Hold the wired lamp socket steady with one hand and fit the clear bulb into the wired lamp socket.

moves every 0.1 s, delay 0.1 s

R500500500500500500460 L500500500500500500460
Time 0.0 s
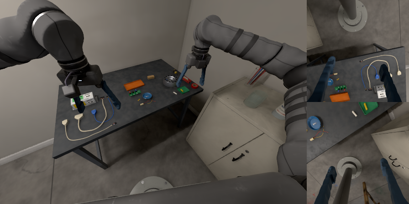C546 R554588368500600500599500512124e617539315 L450576315500600500401500488124e374529287

R496501506500502500460 L503504508500498500460
R489502515500504501460 L508510520500496500460
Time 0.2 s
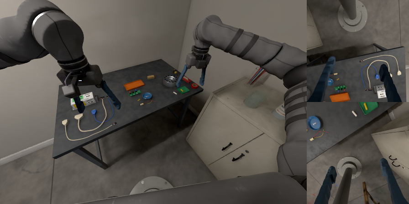C546 R554588368500600500599500511124e616539315 L450576316500600500401500487124e374529287

R480504527500508501500 L515520537500491500500
R473506536500512502460 L522528551500485500460
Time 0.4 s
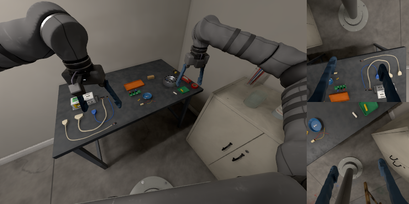C546 R551588372499600500600501508087e613539318 L452579321500600500401500483092e376530291

R468508542500517503460 L526534561501480500460
R465510545501521503460 L527537565501475500460
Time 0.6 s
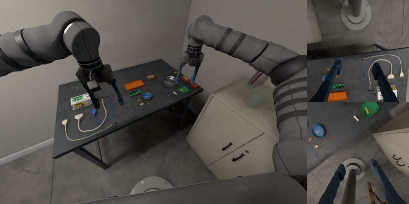C546 R546590379498600499600502499057e606539322 L457584331500600499404500473075e382532296

R465512545501525504460 L527539565501471500460
R466514544502527504482 L526541564501468500478e541530533
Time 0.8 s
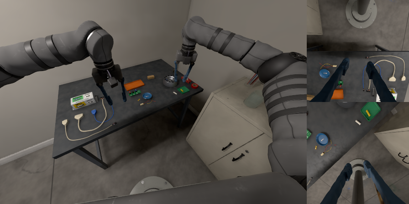C547 R538593388496600499599504485017e596541327 L459592343500600499409499458035e387538304

R468517542502530504500 L526542563502464500500
R470519541503531505500 L525544560502461500500
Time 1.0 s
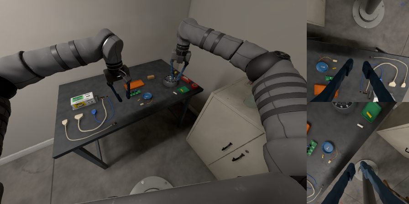C546 R535594393494600500595506469015e591540329 L466598352500600498419499441027e396541308

R472520537503532505500 L524544557502458500500
R475522534504533505500 L523545555502455500500
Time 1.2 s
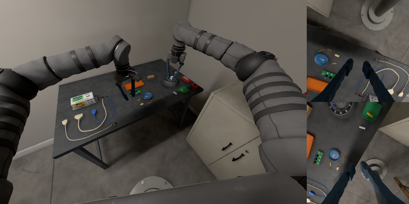C546 R530597400492600503588509453015e585541331 L470605362500600499435499424027e404546312

R477526531504534504500 L522546552502453500500
R480529528505534504500 L520548549502452500500
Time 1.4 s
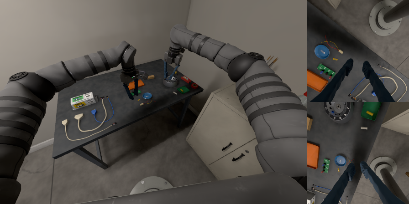C547 R524603407490599506577511437015e577545334 L472614372500600499458499409027e410553317

R483532525505533504500 L518551544502451500500e549538510
R485535522505531503500 L517553540502450500500e551539507
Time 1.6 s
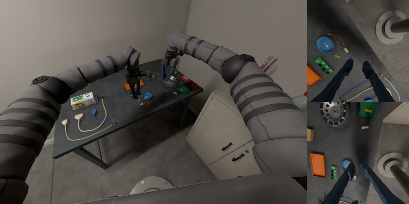C546 R523607409490599510563514423015e576545333 L477621379500600499485499401027e421557317

R488536518505528503500 L514555533502452500500
R490537514505525502500 L511555527501456500500
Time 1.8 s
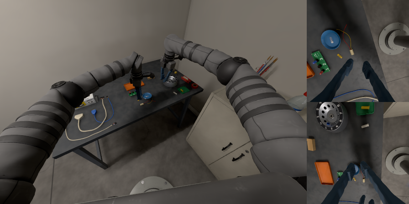C547 R519614414491599514549517414015e571550335 L477631386500600499513499401027e428565320

R493535510504519502500 L508551519501466501500
R496531506503512501500 L505544511501478501500
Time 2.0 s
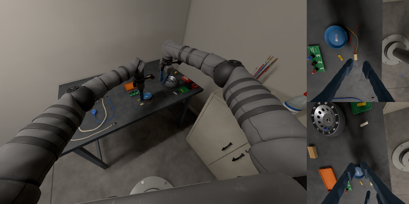C546 R519619415492598517537519409015e571551334 L481639388500600498535498406027e437568318

R498523503502506501500 L503531506502488500500
hold
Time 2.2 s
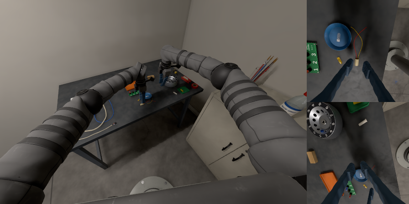C547 R517625417492598519533520408015e569555335 L479647391500600499543499410027e439573319

hold
L500502501
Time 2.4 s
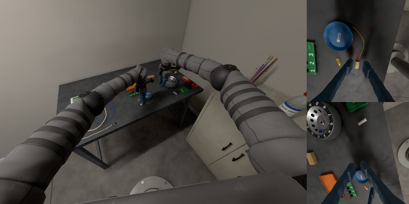C546 R519624415492598519532521408015e571554334 L482646390500600499544499410027e441572317

hold
hold
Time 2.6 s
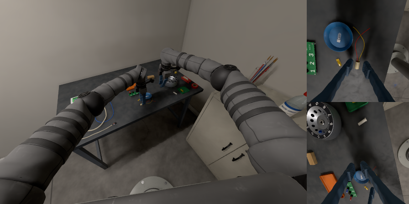C546 R519624415492598519532521408015e571554334 L481647390500600500544500410027e441572317

L500506500500499501500
L500512500500498501500
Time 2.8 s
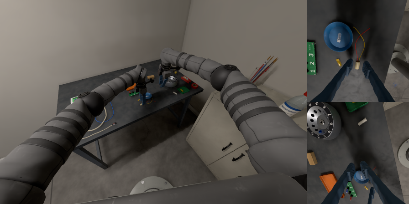C546 R519624415492598519532521408015e571554334 L481647390500600500545500410027e441572317

L500515500
L499515500500498500500
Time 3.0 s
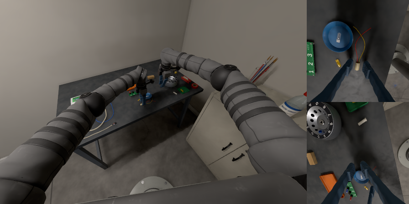C546 R519624415492598519532521408015e571554334 L482649390499600500546500411027e443573317

L499512500
L500510500
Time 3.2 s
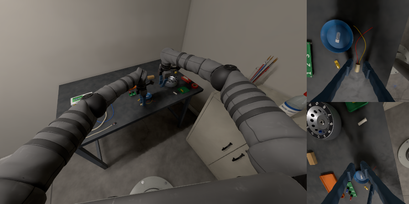C546 R519624415492598519532521408015e571554334 L481652390500600500547500411027e443574317

hold
hold
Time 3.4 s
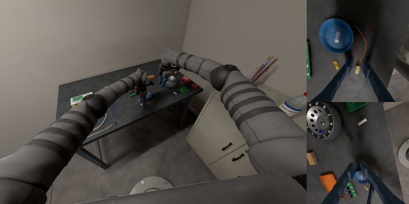C546 R519624415492598519532521408015e571554334 L481653390500600500547500412027e444575317

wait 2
L500502500500500500490
L501502500500500500490
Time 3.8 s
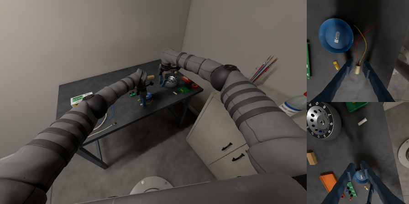C546 R519624415492598519532521408015e571554334 L481653390500600500547500412027e444575317

L501502500500500500490
L500502500500500500490
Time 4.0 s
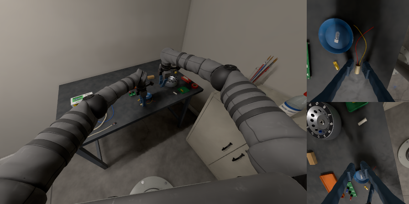C546 R519624415492598519532521408015e571554334 L481653390500600500547500412017e444575317

L500501500500500500483
hold
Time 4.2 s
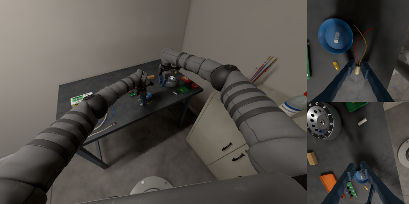C546 R519624415492598519532521408015e571554334 L481653390500600500547500412017e444575317

hold
hold
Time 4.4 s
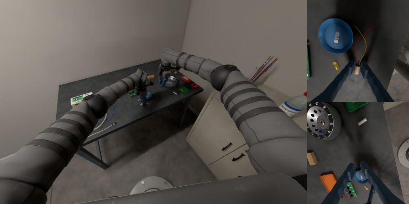C546 R519624415492598519532521408015e571554334 L481653390500600500547500412012e444575317

hold
hold
L499485498501501499500
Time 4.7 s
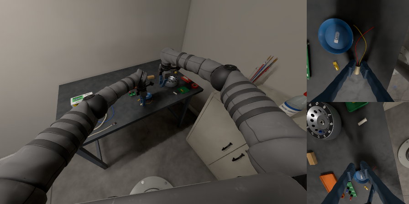C546 R519624415492598519532521408015e571554334 L481653390500600500547500412012e444575317

L497469495503502497500
L494457491507505493500e438497496
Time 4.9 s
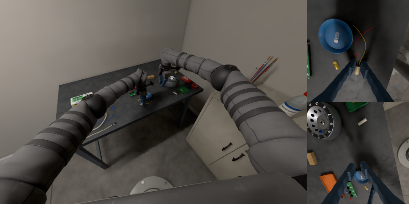C547 R517626417492598519532521408015e569555335 L479651391500600502546501411012e437576318

L492454485510508489500
L491454481512510485500
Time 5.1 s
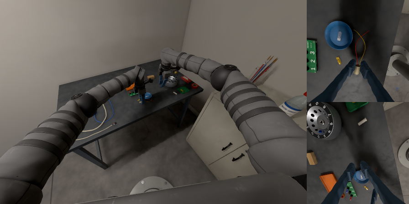C547 R517626417492598519532521408015e569555335 L478644389506600507542504410012e425576317

L488450476516513481500
L486447471520516477500
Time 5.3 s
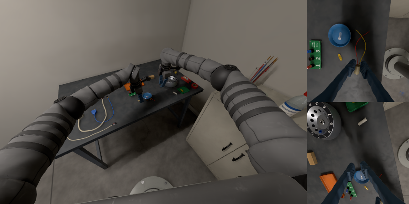C547 R517626417492598519532521408015e569555335 L477636385516598515537508407012e411577313

L483445465523518474500
L482446462524519472500e422534435
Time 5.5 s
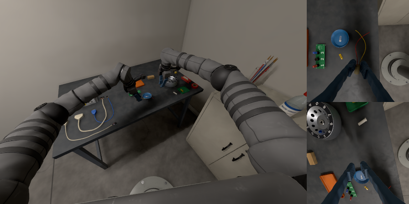C547 R517626417492598519532521408015e569555335 L474627380531592525529516406012e396581305

L482448461525519471500
R499501500 L482451461526520470500
